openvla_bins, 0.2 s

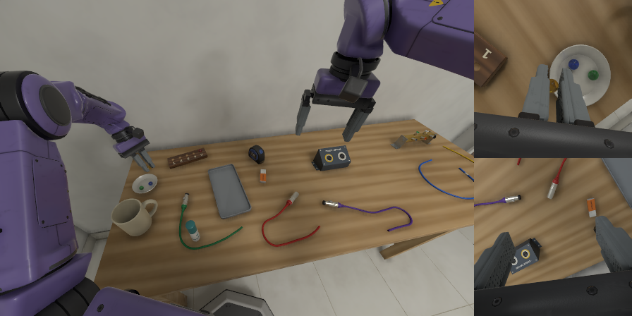R 194 -61 390, 0 69 72, -98 -15 15, 94. L -331 32 647, 36 81 47, -58 59 -57, 14. Base. Camera 552, 0 -69 -72

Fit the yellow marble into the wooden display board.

128 128 128 128 128 128 255 155 110 145 143 112 143 26 128 128 128
